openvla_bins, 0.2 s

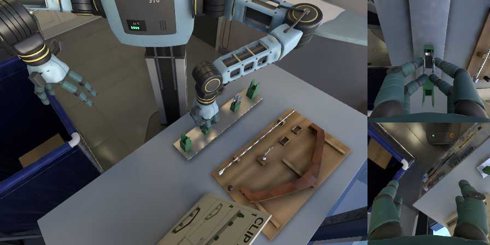R -331 -74 560, 4 56 83, 100 4 -8, 112, tips 19 -66 131, 19 66 131, -19 66 131, -19 -66 131. L 74 2 712, 5 57 82, 66 60 -45, 14, tips 19 15 131, 19 -15 131, -19 -8 129, -19 8 129. Base. Camera 682, -4 -56 -83

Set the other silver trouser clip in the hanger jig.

128 128 128 128 128 128 255 128 128 128 128 128 128 128 128 128 128 128 128 128 128 128 128 128 128 0 128 129 128 128 126 128 128 126 128 128 130 128 128 128 128
